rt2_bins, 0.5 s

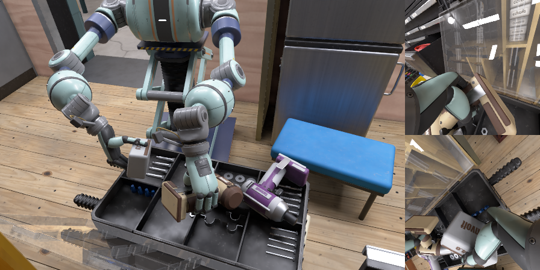R 665 83 689, -8 98 -20, 30 -17 -94, 68, tips 15 9 125, 21 92 127, 4 92 125, -13 92 121. L 786 262 662, 6 -22 -97, -75 -65 10, 7, tips 19 -37 121, 21 -60 123, 5 -58 123, -11 -62 122. Camera 1189 404 1252, -74 -19 -65, -20 98 -6

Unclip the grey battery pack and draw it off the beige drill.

0 128 128 128 128 128 128 114 128 128 128 128 128 128 128 128 128 128 128 128 125 125 116 128 132 131 255 128 128 128 128 128 128 128 128 128 128 128 128
